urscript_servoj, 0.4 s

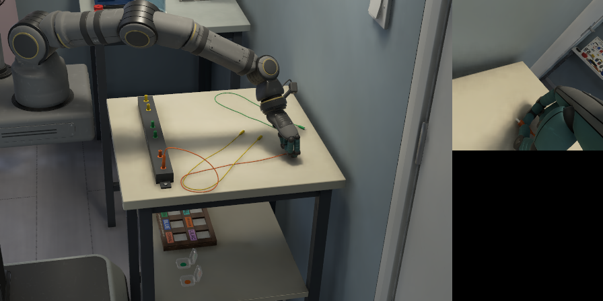R joints 27 70 27 55 106 -55 -77, 633 -222 0, 10 2 -99, 20 -98 0, 0, tips 15 31 90, 16 44 92, 6 36 54. Torso joints 530. Base. Camera 140 -1699 965, 19 83 -52, 98 -21 3
servoj([0.4656, 1.2267, 0.4772, 0.9523, 1.8572, -0.9609, -1.3395])
rq_move(255)
set_thumb([0.015, 0.031, 0.090])
set_index([0.016, 0.044, 0.092])
set_middle([0.006, 0.036, 0.054])
set_torso([0.530])
set_base([0.000, 0.000, 0.0000])

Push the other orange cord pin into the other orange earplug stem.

servoj([0.4879, 1.0133, 0.4418, 1.2130, 1.7608, -0.9365, -1.3091])
set_thumb([0.017, 0.045, 0.082])
set_index([0.019, 0.032, 0.082])
set_middle([0.005, 0.037, 0.053])
